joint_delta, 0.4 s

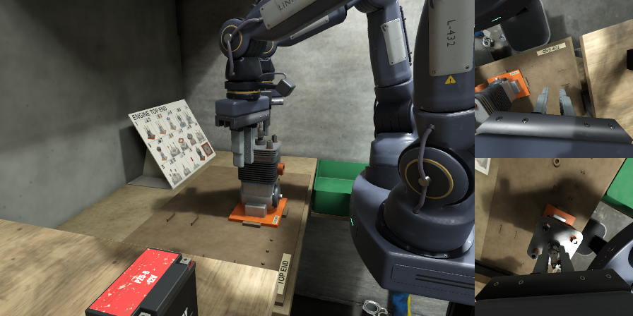R joints -54 31 -33 95 -2 66 -96, 428 -51 1052, 0 0 -100, -86 -50 0, 20. L joints -36 15 -28 105 -15 65 -6, 406 189 1051, 0 0 -100, 37 93 0, 21. Torso joints 529. Base. Camera 242 742 1242, 29 -91 -31, -95 -30 -1

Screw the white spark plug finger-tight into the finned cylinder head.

R502504500504503492508489 B500500500
